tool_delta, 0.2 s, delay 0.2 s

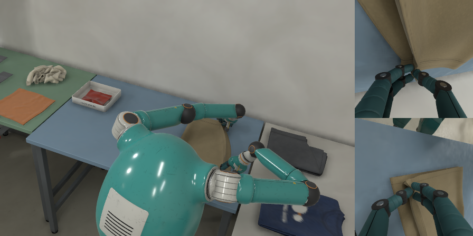R 322 1256 1243, -50 86 10, -80 -50 33, 0, tips 0 -11 145, 12 3 147, -12 3 146. L 366 1255 1669, -15 78 61, -95 -29 13, 0, tips 0 6 146, 12 -9 147, -12 -7 147. Base. Camera 2093, 5 60 80, 100 -9 0

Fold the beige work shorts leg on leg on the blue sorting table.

R499494508499498499500t500514493i500487493m500489494 L504498503t500490495i500506497m500508496
